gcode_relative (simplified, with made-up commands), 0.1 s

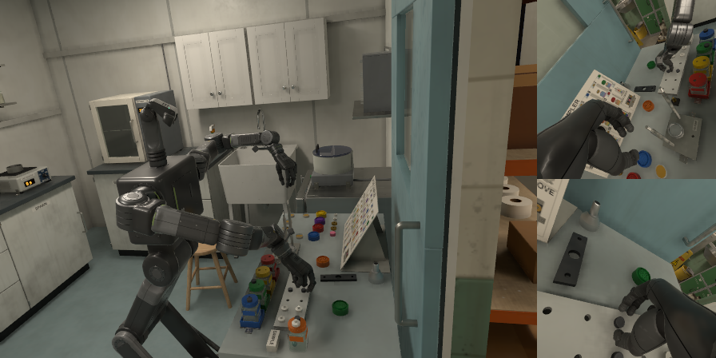R 470 24 40, 0 0 -100, 94 -33 0, 28, tips 15 24 124, 24 66 126, 6 68 125, -10 40 66, -21 39 59. L 352 415 303, 0 0 -100, -77 64 0, 27, tips 15 -26 125, 24 -67 125, 6 -68 125, -10 -40 66, -21 -39 60. Base. Camera 704 -1139 867, -25 91 -32, 97 23 -10

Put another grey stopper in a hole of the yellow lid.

T1 G91 G1 X-0.5 Y-0.1 Z-3.1 A0.0 B0.0 C0.0 S20.4
T1 M100 (thumb) 0.0 1.1 0.0
T1 M100 (index) 0.0 -1.9 0.1
T1 M100 (middle) 0.0 -2.1 0.0
T2 G91 G1 X0.0 Y0.0 Z0.0 A0.0 B0.0 C0.0 S27.0
